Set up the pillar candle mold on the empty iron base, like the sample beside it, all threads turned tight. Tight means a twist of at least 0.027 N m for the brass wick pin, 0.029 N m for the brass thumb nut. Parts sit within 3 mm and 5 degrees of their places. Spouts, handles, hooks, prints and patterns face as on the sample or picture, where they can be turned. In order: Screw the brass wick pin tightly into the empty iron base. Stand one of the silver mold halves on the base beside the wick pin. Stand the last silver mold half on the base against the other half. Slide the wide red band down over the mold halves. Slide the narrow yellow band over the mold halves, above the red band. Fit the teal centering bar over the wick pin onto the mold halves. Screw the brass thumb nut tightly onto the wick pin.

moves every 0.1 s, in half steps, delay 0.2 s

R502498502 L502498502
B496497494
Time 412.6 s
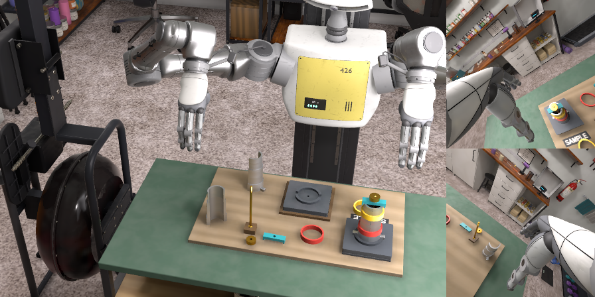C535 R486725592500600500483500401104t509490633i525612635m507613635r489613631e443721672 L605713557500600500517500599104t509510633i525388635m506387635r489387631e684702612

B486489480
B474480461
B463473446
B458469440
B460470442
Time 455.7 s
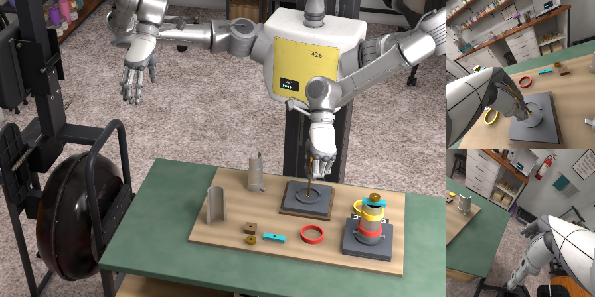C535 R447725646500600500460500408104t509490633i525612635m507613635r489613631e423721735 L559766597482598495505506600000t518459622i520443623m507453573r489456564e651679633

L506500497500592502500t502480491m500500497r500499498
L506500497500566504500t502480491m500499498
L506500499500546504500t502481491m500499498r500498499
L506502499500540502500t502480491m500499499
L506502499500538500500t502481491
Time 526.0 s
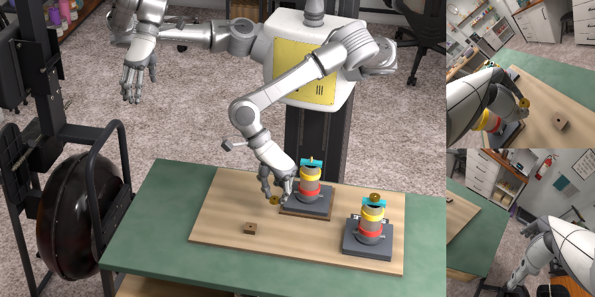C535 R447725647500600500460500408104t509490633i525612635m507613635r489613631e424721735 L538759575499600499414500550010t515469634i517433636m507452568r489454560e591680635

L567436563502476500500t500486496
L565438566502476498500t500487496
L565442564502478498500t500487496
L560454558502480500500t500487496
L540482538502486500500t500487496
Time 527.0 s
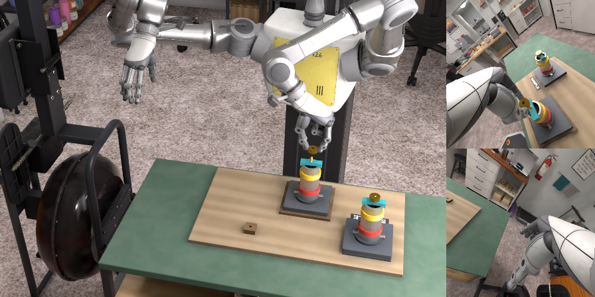C535 R447725646500600500460500408104t509490633i525612635m507613635r489613631e424721734 L560743598499600500403499524010t515469634i517434635m507451567r489454560e609663644

Lt499487497
L502498502t499486496
Lt499486496
Lt499486496
Lt499486496
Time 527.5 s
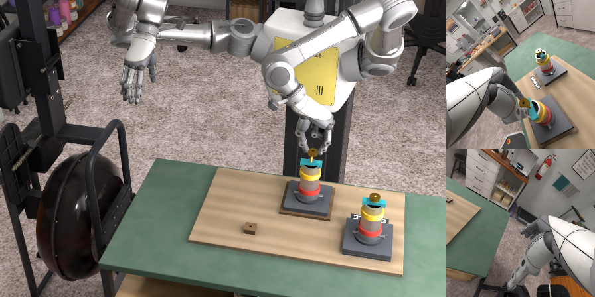C535 R447725647500600500460500408104t509490633i525612635m507613635r489613631e424721734 L560743598499600500403499523011t515469634i517434635m507451567r489454560e609663644

L502500500t499486496
Lt499486496
Lt499486496
L502498502t499486496
Lt499486496
Lt499486496
L502498504498500500500t499486496
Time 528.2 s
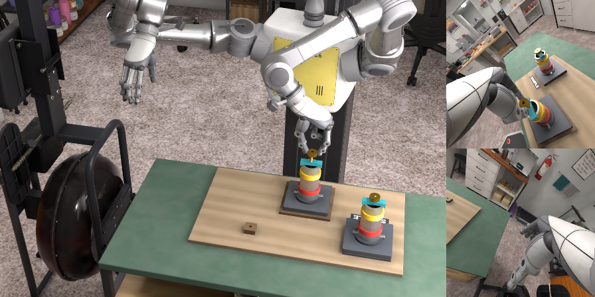C535 R447725647500600500460500408104t509490633i525612635m507613635r489613631e424721734 L560744598499600500403499523010t515469634i517434635m507451567r489454560e609663643

L502500504t499486496
L502500504t499486496
L504502502t499486496
L504504502t499486496
L504506502t499486496
L502504502t499486496
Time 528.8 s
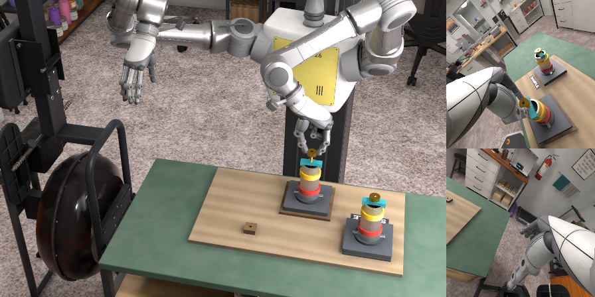C535 R447725647500600500460500408104t509490633i525612635m507613635r489613631e424721734 L560744598499600500403499523010t515469634i517434635m507451567r489454560e609663643

L502504502t499486496
Lt499486496
Lt498486496
Lt498486496
Lt498486496
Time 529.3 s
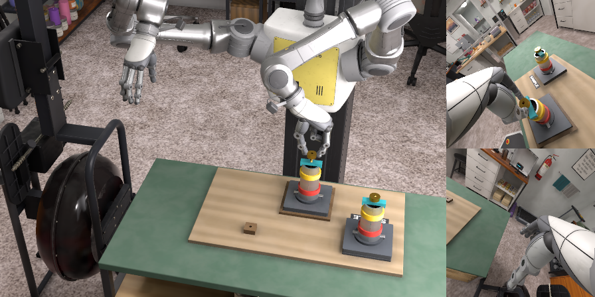C535 R447725647500600500460500408104t509490633i525612635m507613635r489613631e424721734 L560746598499600500403499523010t515469634i517434635m507451567r489454560e609664643

L504500502t498487497
L502506502498500500500t498487497
L502510502t498487497i502513496
L502510502t498487497
L504506500500526500500t498487497e508498499
L504502500500570500500t498488497
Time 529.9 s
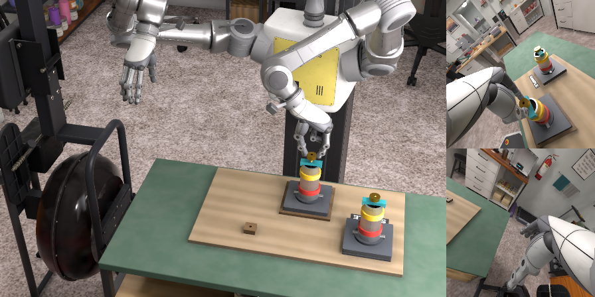C535 R447725647500600500460500408104t509490633i525612635m507613635r489613631e424721734 L560747598499600499403500523011t515469634i517434635m507451567r489454560e608664643

L502500500500602500500t498488497
L502500500500614500500t498488497i502512496
L500500500500616500500t498488497e609512488
L500500500500616502500t497488497i502513496
L498500502500618502500t497488497i502513496e623538485
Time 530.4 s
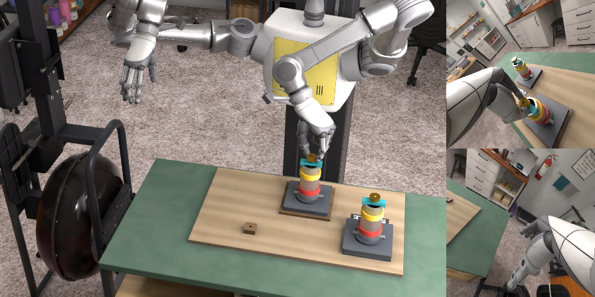C535 R447725647500600500460500408104t509490633i525612635m507613635r489613631e424721734 L560748598500600500442500582010t515469634i517433635m507451567r489454560e628663642

L500500502500618502500t497489496i502512496
L500498504500618500500t497489497
L500498504500616502500t497490497e594552494
L498498504500612502500t497491497
L498498504500602502500t497491497
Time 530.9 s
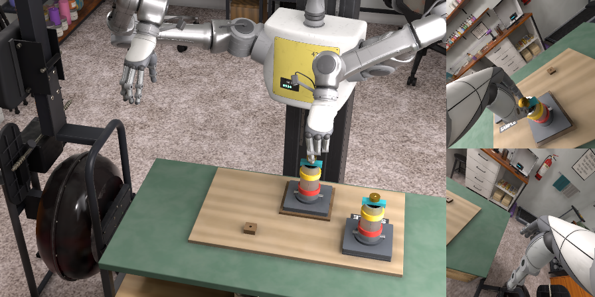C535 R447725646500600500460500408104t509490633i525612635m507613635r489613631e424721735 L560748598501600500541499591010t516467634i516432636m507451567r489454560e657674640

L498498504500596502500t497491497e526542481
L500498504502594502500t497491498e516566462
L501498506502596502500t497490497i503514496e506590445
L503498506504602502500t497490498i503515496
L503498506504610500500t496490497i502514496
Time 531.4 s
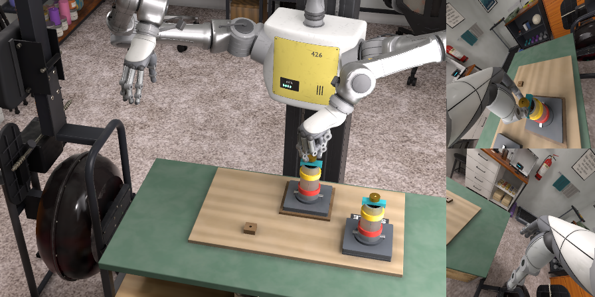C535 R447725647500600500460500408104t509490633i525612635m507613635r489613631e423721735 L559748597501600499597499525010t516468634i516432635m507451567r489454560e665688634

L501498508502616500500t496491497i502514496
L503498510502618500500t496491497e408548443
L505498508502616500500t496490497i503515495e394538451
L505498506502616498500t496489497e385532460
L507498505502616498500t496489497e380524468
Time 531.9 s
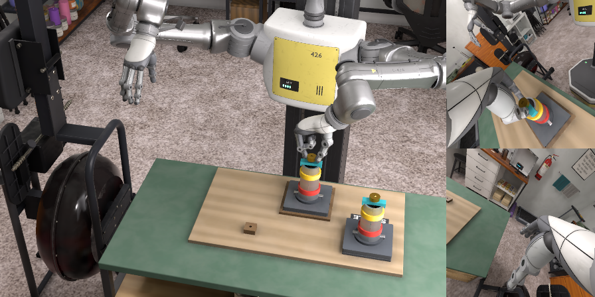C535 R447725646500600500460500408104t509490633i525612635m507613635r489613631e423721735 L559748598499600499574500433011t515469634i517432636m507451567r489454560e649702620

L506498503500616496500t497488497i502514496e381510480
L508498501500612496500t497488497i502513496e393492495
L506498501498604496500t497487497e402440520
L506498501498586498500t498492498i501508498e413410537
L508496499498548498500t499498500i500502500e445436530
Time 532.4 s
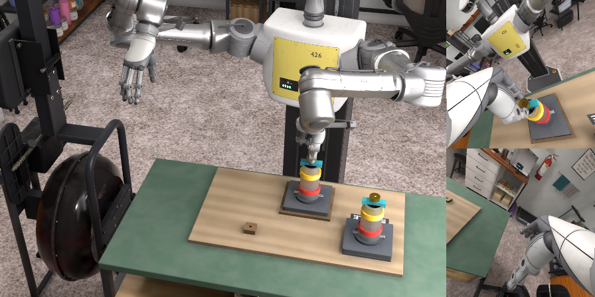C535 R447725647500600500460500408104t509490633i525612635m507613635r489613631e424721735 L559748598499600501482500402011t515470634i517433635m507451567r489454560e623700618

Lt500501500i500499500
L506500499500498498500
L504500500500494498500i500499500
L500498502500492500500t500501500
L500498504500478500500t500504500i500496500
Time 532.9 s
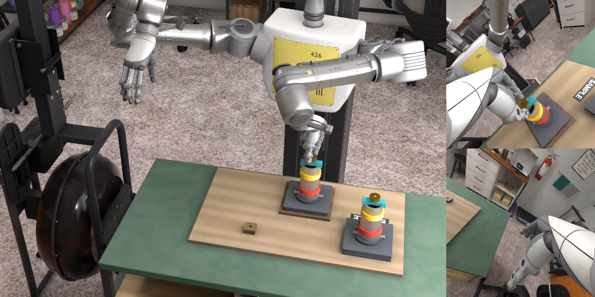C535 R447725646500600500460500408104t509490633i525612635m507613635r489613631e424721734 L560748598500600500454500411014t515472634i517432635m507451567r489454560e617691622

L502498504498442500500t499505500i500493500m500501505r500502504e526496499
L504500502498408500500i499493500m500501506r500503507e549488503
L504498500500392502500t500501500m500500506r500503507e576500500
L502498502500390502500t500499500m499500506r500501506e600528494
L502498500500388502500m499501505r500500504e616544494
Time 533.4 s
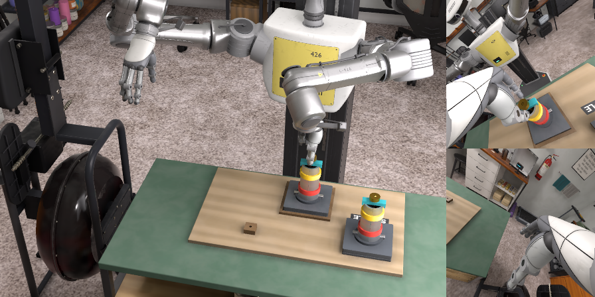C535 R447725647500600500460500408104t509490633i525612635m507613635r489613631e424721735 L559748598501600499500499400022t514476634i517424636m507452573r489456566e627690622

L502498500500388504500m500501504
L502496502500388504500m500500502
L500494504498388504500m500500502r500500501
L500496502498390502500e574454553
L502496500498392504500
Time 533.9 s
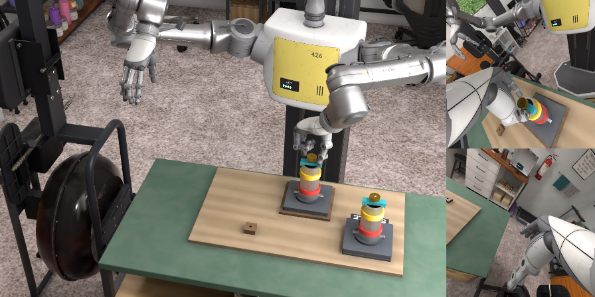C535 R447725646500600500460500408104t509490633i525612635m507613635r489613631e424721735 L559748598502600500583499445021t514475634i516423636m507453579r489457571e654691627

L500496502498398504500e530432559
L500496504498406502500
L500496504498412502500e482416558
L500498504496416502500e475434545
L500498504496416500500e485476514
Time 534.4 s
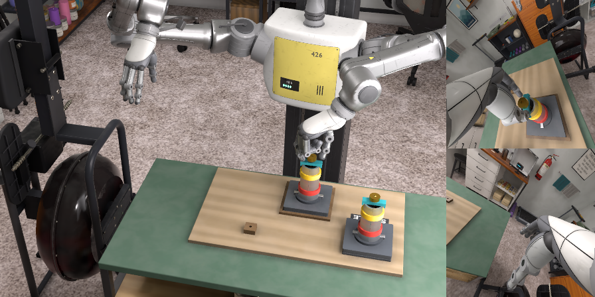C535 R447725647500600500460500408104t509490633i525612635m507613635r489613631e424721734 L559748598501600501595498532021t514475634i516423636m507453580r489457571e660673642

L500498502498406500500e484510484
L502498498498396502500
L502498500498392502500
L500496502498390500500
L498496504498390498500e374452511
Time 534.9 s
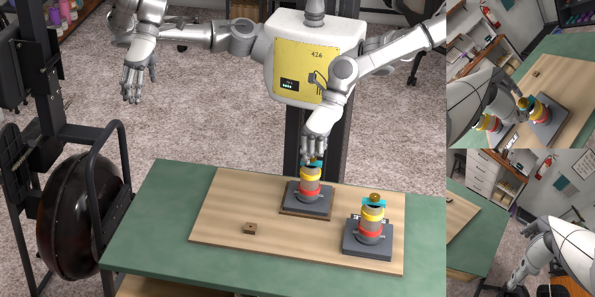C535 R447725646500600500460500408104t509490633i525612635m507613635r489613631e424721734 L560748597500600501540499592021t514475634i516423636m507453580r489457571e651668643

L500498502500390496500
L502498502500390498500e367470516
L504498504500390498500
L504498504500390498500
L503500506502398498500t500498500i500503500
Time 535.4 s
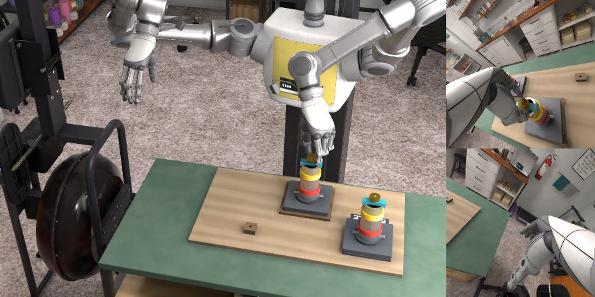C535 R447725647500600500460500408104t509490633i525612635m507613635r489613631e424721734 L560748597499600500446499584021t514475634i516423636m507453580r489457571e622660646

L501500506502432498500t501495500i500506500e426512500
L500500504502466498500i500506500
Lt501496500i500506500
Lt500496500i500506500
Lt500501500i500506500
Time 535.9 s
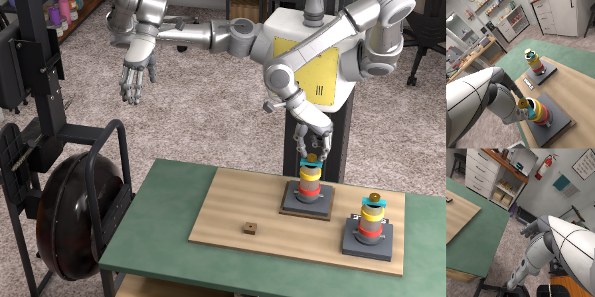C535 R447725647500600500460500408104t509490633i525612635m507613635r489613631e424721734 L560748598500600500407500537013t515471634i516429636m507453580r489457571e608661646

L502500502500500500500t500499500i500503500
Lt501494499i501506498m500500499r500500499
L502498502500510500500t501489498i502509497m500500496r500500497
L502498500500548500500t501493498i501506498
L504498500500588500500t500495498m500500497r500500497
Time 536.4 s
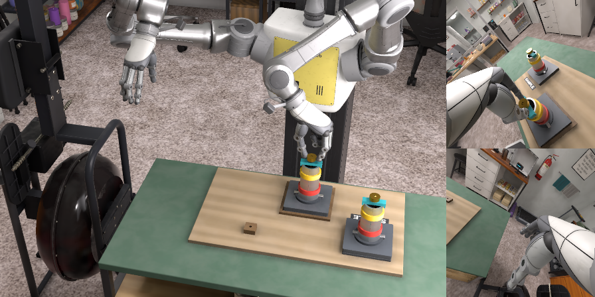C535 R447725647500600500460500408104t509490633i525612635m507613635r489613631e424721734 L560748598500600500407500537011t515470634i517433636m507453579r489457571e608661646

L504498502500610502500t500494499i500507498m500500497r500500497e600496492
L502498502500612502500t500493499i501508498m500500497r500500497
L502498502500612502500t500491498i501509497m500500497r500500497
L502500502500614502500t501490497i502511497m500500497r500499497e625538481
L502500502500614502500t501489497i502512496m500500497r500499497
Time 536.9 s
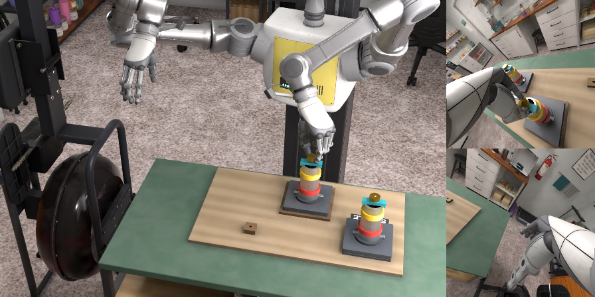C535 R447725647500600500460500408104t509490633i525612635m507613635r489613631e424721735 L559748598501600500463500593010t515469634i516432636m507453574r489457566e633661644

L502498504500612502500t501488497i502513496m500500497r500499497
L502498504502612502500t501489497m500499497r500499498e597552490
L502498502502612504500t500490497
L502498502500604504500t500490497r500498499
L502498502500596504500t500490498e537564468
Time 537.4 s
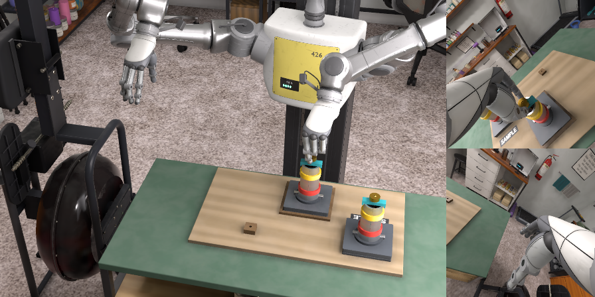C535 R447725646500600500460500408104t509490633i525612635m507613635r489613631e423721735 L559748598502600500560499580009t516467634i516432636m507452569r489455561e659673642

L502498502502594502500t500490498e525590447
L504500502502596500500t500490497e507602437
L502498504502602500500t500489497i502514496
L502498504502608500500t500490497
L503498506502612500500t500491497m500500499
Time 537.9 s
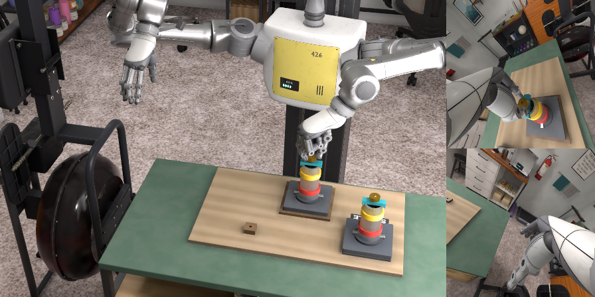C535 R447725646500600500460500408104t509490633i525612635m507613635r489613631e423721735 L559748598501600499600499506009t516467634i516432636m507452568r489453560e664693631

L502498504502614500500t500490497e412544447
L502498504502614500500t500490497
L504498504500614500500t500490497e389530459
L504498504500612498500t500489497
L504498504500612496500t500489497e383508482
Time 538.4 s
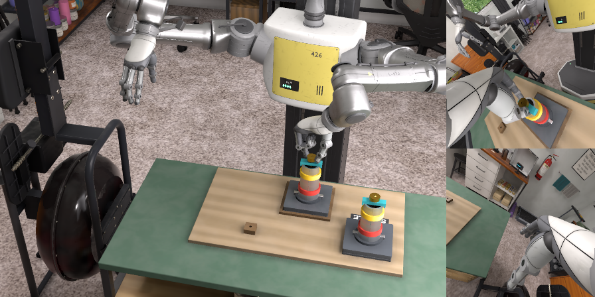C535 R447725646500600500460500408104t509490633i525612635m507613635r489613631e423721735 L559748598499600500559500419010t515468634i516433636m507452567r489453560e643704618

L506498503500610496500t500488497e395496493
L504498504498606498500t500488497e403448516
L504498502498590498500t500491498i501509497e413412537
L506496501498552496500t500497499i500502499e441430532
Lt500499500i500499500
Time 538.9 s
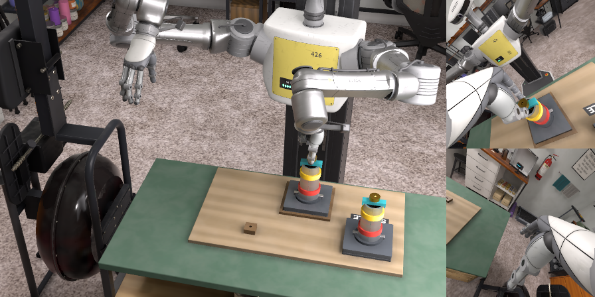C535 R447725646500600500460500408104t509490633i525612635m507613635r489613631e424721735 L559748598498600501467500406010t515469634i517434635m507452567r489453560e620696619

L506498499498500498500t500500499i500498500
L506498499498494500500
L504498502498492500500t500500499i500499500
L502498502498480500500t500503500i500497500
L502498502498446500500t499506500i500492500m500500502r500502503e518496500
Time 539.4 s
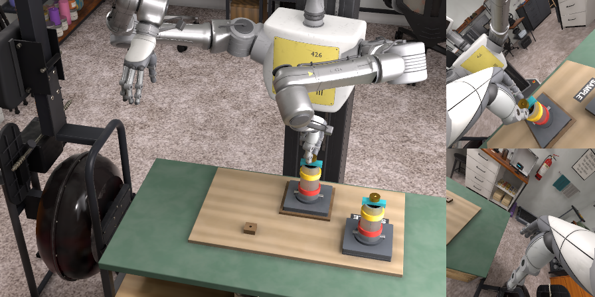C535 R447725646500600500460500408104t509490633i525612635m507613635r489613631e424721735 L560748598500600501455500411013t515471634i517432635m507452567r489453560e618692621

L504500502500410500500t499506501m500501508r500503507
L506500501500392500500t500503501m500501509r500503507
L504500500500390502500t500499500m500501508r500501506e593510500
L502498500500390502500m500500505r500500504e608532497
L502498500500388502500e613532504
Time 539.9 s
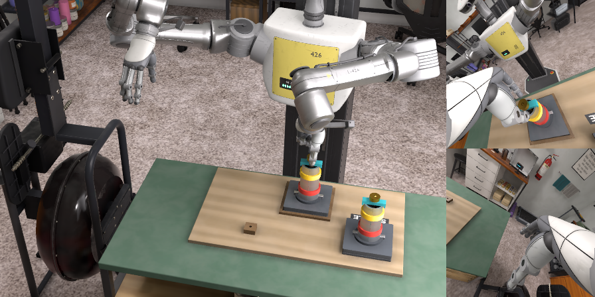C535 R447725646500600500460500408104t509490633i525612635m507613635r489613631e424721735 L560748598501600500518499402023t514477634i517424635m507453576r489457568e632691622

L504496500500388502500t500499500m500500502
L502496502498388504500r500500501
L502496502498388504500e578454554
L502498502498390504500
L502498502498398502500e532432559
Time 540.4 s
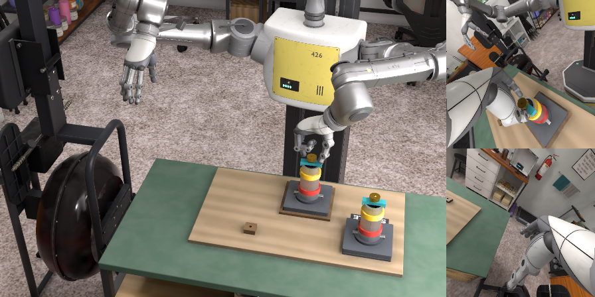C535 R447725646500600500460500408104t509490633i525612635m507613635r489613631e423721735 L559748598501600500592499460020t514475634i517423635m507453580r489457571e657689630

L500498502498404502500
L500496502498410502500
L500498504498416502500
L502498504498418500500e484472518
L502500504498408500500e486508485
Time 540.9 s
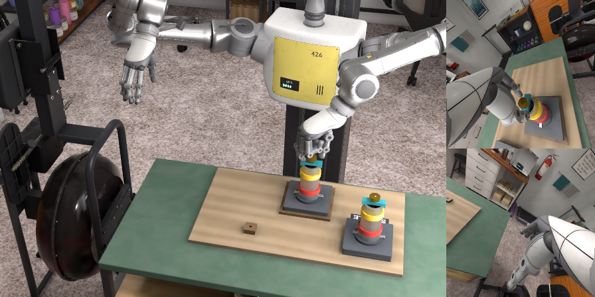C535 R447725647500600500460500408104t509490633i525612635m507613635r489613631e424721734 L559748598501600501590499544020t514475634i517423635m507453580r489457571e659671644

L504500500496396500500
L502498498496390500500
L500496502498390500500
L500498504498390500500e382456508
L500498502498390498500
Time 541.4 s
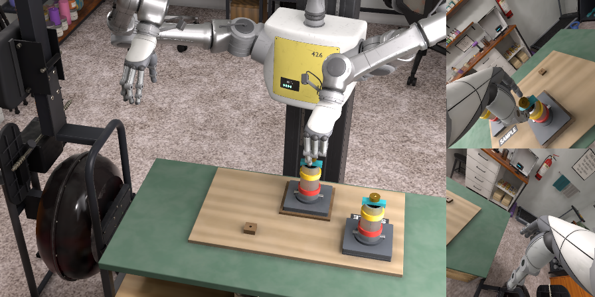C535 R447725646500600500460500408104t509490633i525612635m507613635r489613631e424721734 L560748597500600501523499597020t514475634i517423635m507453580r489457571e647667643

L502498502500390496500e365470516
L502498504500390498500
L504498504500390498500
L504498504502396498500t500499500i499501500e394508503
L502500504502428498500t501496500i500504500
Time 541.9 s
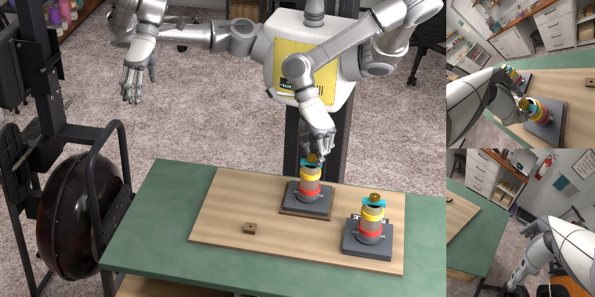C535 R447725647500600500460500408104t509490633i525612635m507613635r489613631e424721734 L560748598499600499432500573020t514475634i517423635m507453580r489457571e617660645

L500500504502464498500i500505500
L504500504500486498500t501496500i500505500
L504498502t501497500i500505500
L502498502500500500500t500497500i500505500
Lt500502500i500505500
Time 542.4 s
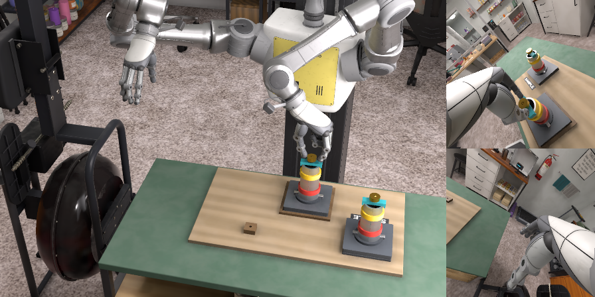C535 R447725647500600500460500408104t509490633i525612635m507613635r489613631e424721734 L560748598500600500407500536014t515471634i516428635m507453580r489457571e608661646

Li500503500
L504500500500520500500t500495499i500505498r500500499
L504500500500562500500t501489498i502509497m500500497r500500497
L502498502500598500500t501488498i502510497
L502498502500612502500t501488498i502511497m500500496r500500497e604500491
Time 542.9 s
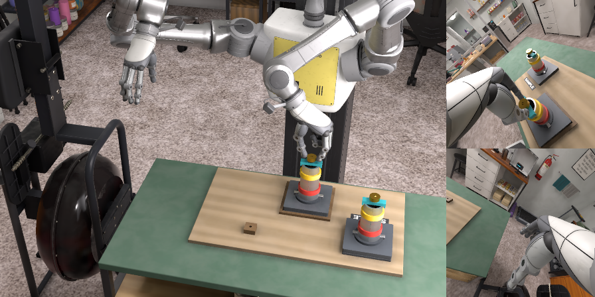C535 R447725647500600500460500408104t509490633i525612635m507613635r489613631e424721734 L560748598500600500411500546011t515470634i517433635m507453580r489457571e612661646

L502498502500614502500t500489497i501512496m500500497r500500497
L502498502500614502500t500489497m500500497r500500497
L502498502500612502500t501489497m500500497r500500497e625540481
L502498502500612502500t500490497m500500497r500499497
L502498504500614502500t500490497m500500497r500499497e607554489
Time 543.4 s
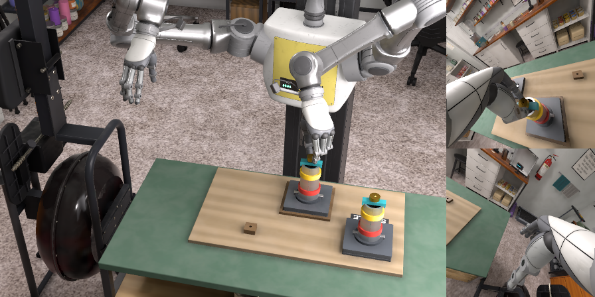C535 R447725647500600500460500408104t509490633i525612635m507613635r489613631e424721735 L559748598501600500489500599009t515468634i517433635m507453574r489456566e641664643

L502498504500614502500t500490497m500500497r500499497
L502498504502610502500t500491497i502512496m500500497
L502498502502602504500t500491498m500499497r500499498
L502498502500598504500t500492498r500498499e531562467
L502498502500596502500t500491498i502514496m500499499e520592444
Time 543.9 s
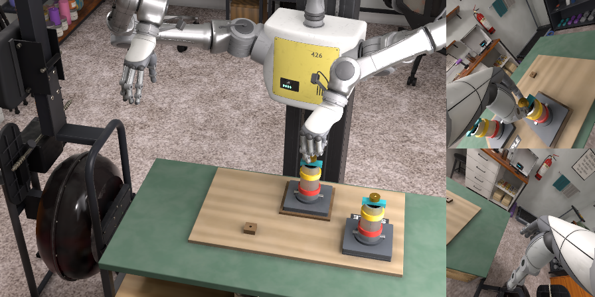C535 R447725646500600500460500408104t509490633i525612635m507613635r489613631e424721735 L559748598502600500577499564009t516467633i516432635m507453569r489455561e662676641

L502498502502598502500t500491497e503604433
L504498504502602500500t500491497
L503498506502608500500t500491497i502513496
L503498506502612500500t500491498i502513496
L504498504504614500500t499491498i502514496e406546446
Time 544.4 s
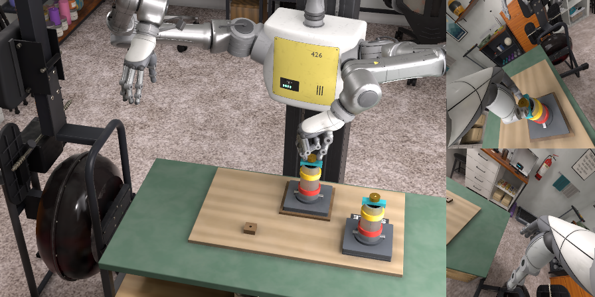C535 R447725646500600500460500408104t509490633i525612635m507613635r489613631e423721735 L559748598500600499598499481009t516467633i516432635m507452568r489453560e661696627

L504498504502614498500t500491498i502513496
L504498504500614498500t499491498e388528464
L504498504500612498500t500490497e385518474
L504498504500612498500t500490497e390508485
L504498504500608496500t500489497i502513496e397486499
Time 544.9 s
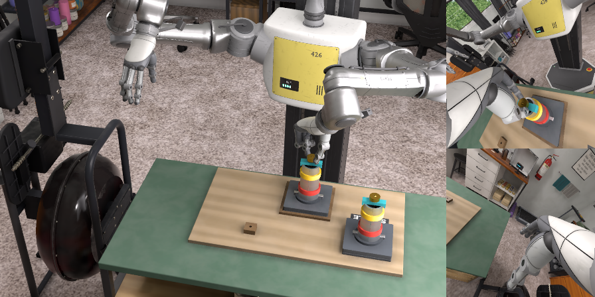C535 R447725646500600500460500408104t509490633i525612635m507613635r489613631e423721735 L559748598499600500536500407010t515469634i517433635m507452568r489453560e637705617

L504498502498604496500t500488497e402432524
L506496501498580498500t500493498i501506498e419410537
L506496501498542498500t500499500i500501500
L506498499498510498500t500501500i500499500
L506498499498496498500i500499500
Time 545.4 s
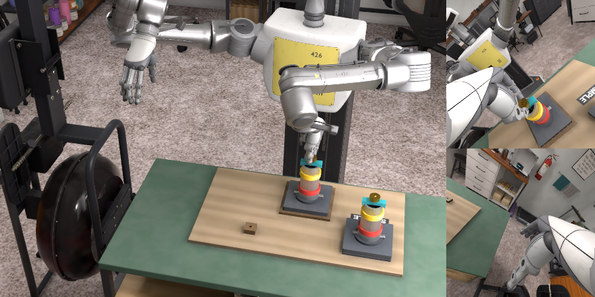C535 R447725647500600500460500408104t509490633i525612635m507613635r489613631e424721735 L559748598499600501454500411011t515470634i517434635m507452568r489453560e618693621

L504498502500494498500i500499500
L502498502500492500500t500501500i500499500
L502500502500472500500t500504500i500495500e504496502
L504500502498434500500t499505500i500493500m500501505r500502505
L504498502498402500500t500503500i500494500m499501506e553484506
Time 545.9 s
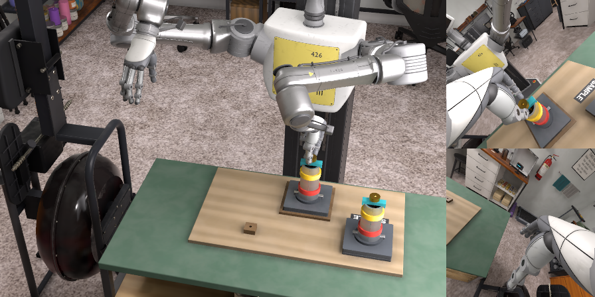C535 R447725647500600500460500408104t509490633i525612635m507613635r489613631e424721735 L559748598500600500458500409014t515472634i517431635m507452568r489453560e618692621

L504498502500390502500i500496500m499500506r500501506e579496504
L504498502500390502500m500500507r500501506e602522497
L502498500500390502500r500501505e616544494
L502498500500388502500m500501504
L502496500500388504500m500500502
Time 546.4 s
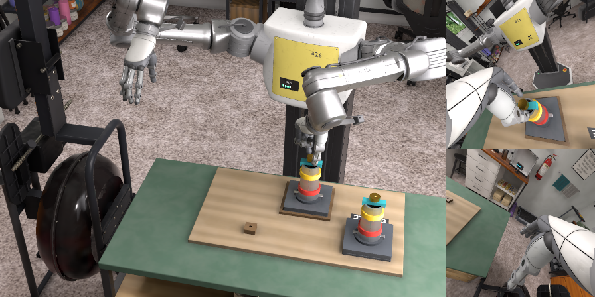C535 R447725647500600500460500408104t509490633i525612635m507613635r489613631e424721735 L559748598502600499541499409021t514476634i517423635m507453577r489456569e640693622

L502496502498390504500r500500501
L502496502498390502500e572454555
L502496502498392502500
L500496502498398504500e528432559
L500498502496406504500
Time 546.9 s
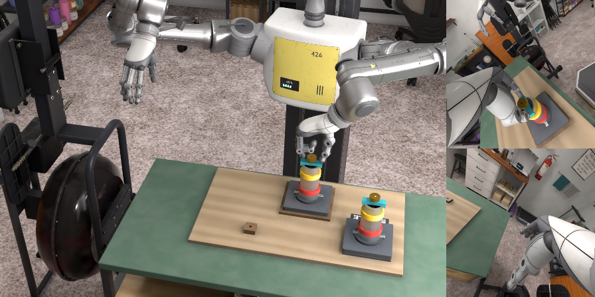C535 R447725647500600500460500408104t509490633i525612635m507613635r489613631e424721735 L560748598502600501599498484021t514476634i517423635m507453580r489456571e660685634

L500498504496412502500
L501498506498418500500e480446536
L502498504498414500500e485484506
L502500502498404500500e476504484
L502498500498394502500e452496481
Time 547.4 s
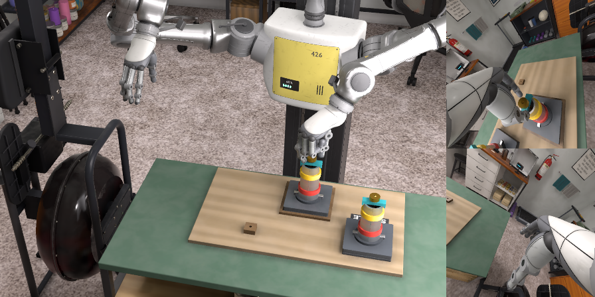C535 R447725647500600500460500408104t509490633i525612635m507613635r489613631e424721734 L559748598501600501580499560021t514476634i517423635m507453580r489456571e659671644

L500498500498390502500
L500496502498390500500
L500498504498390498500e376454511
L502498502500390498500
L502498502500390498500e367470514
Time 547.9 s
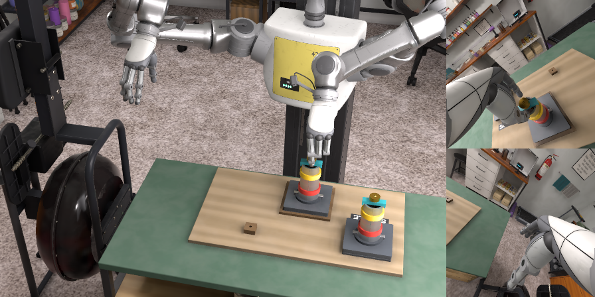C535 R447725647500600500460500408104t509490633i525612635m507613635r489613631e424721734 L560748598499600500498500600021t514476634i517423635m507453580r489456571e640665643

L502500504502390498500
L502498504502390498500
L503500506502402498500t500498500i499501500
L502500504502438498500t501496500i500503500
L504500504502472498500i500504500
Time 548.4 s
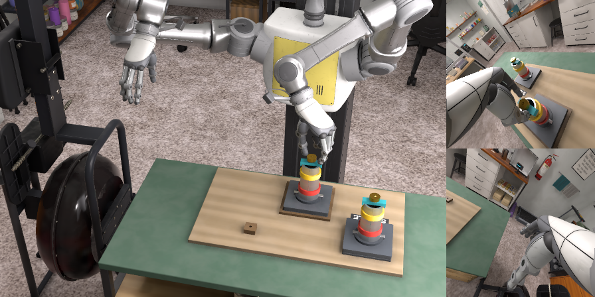C535 R447725647500600500460500408104t509490633i525612635m507613635r489613631e424721734 L560748597499600500416499555021t514476634i517423635m507453580r489456571e612661644

Lt501496500i500504500
Li500504500
L502498502500500500500t500500501i500504500
Lt500502500i500504500
L502500502i500504500
